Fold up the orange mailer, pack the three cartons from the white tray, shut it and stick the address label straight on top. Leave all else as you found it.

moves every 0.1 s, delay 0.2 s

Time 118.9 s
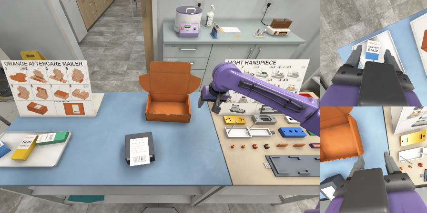C549 R557628355501596526600500494060e617579283 L316642314461588526555500583068e369572225 E500549

R501499499
hold
hold
hold
L500517500
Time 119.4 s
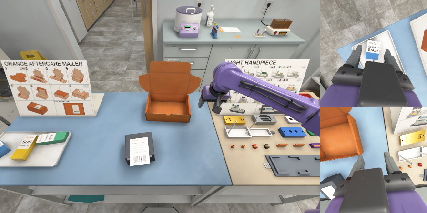C549 R557628355501596526600500494060e617578282 L316641314461588526555500583068e369572225 E500549

L500532501
L500541501
L500538501
L500531500
L500523500
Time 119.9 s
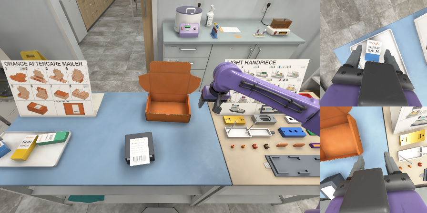C549 R557628355501596526600500494060e617578282 L316649315461588526555500583068e368574227 E500549

L501514499
hold
hold
L500501500500500500460
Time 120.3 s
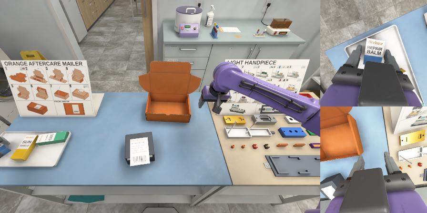C549 R557628355501596526600500494060e617578282 L316658315461588526555500583068e368576230 E500549

L500500500500500500460
L500500500500500500460
L500500500500500500490
L500500500500500500490
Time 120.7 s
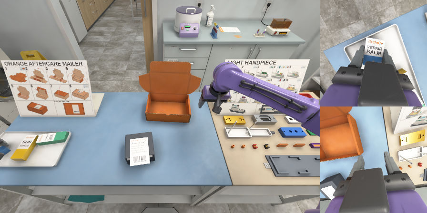C549 R557628355501596526600500494060e617578282 L316658315461588526555500583051e368576230 E500549

L500500500500500500490
L501498500
L502488501
L504474501e501489494
L506456502
L510443503
L521439507500502500500
